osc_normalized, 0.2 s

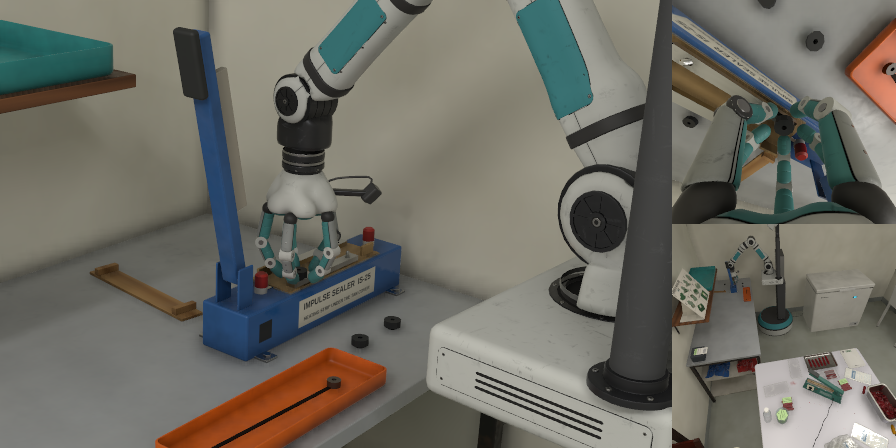R 552 -9 899, 0 0 -100, 22 98 0, 35, tips 0 -26 147, 25 -8 147, 15 21 146, -15 21 147, -25 -8 146. Base. Camera -454 1107 1498, 61 -72 -33, -75 -66 5

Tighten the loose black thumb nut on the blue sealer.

[0.002, 0.001, 0.001, -0.001, -0.004, 0.624, 0.55, 0.000, 0.000, 0.000, 0.000, 0.000, 0.000, 0.000, 0.000, 0.000, 0.000, 0.000, 0.000, 0.000, 0.000, 0.000, 0.000, 0.000, 0.000]
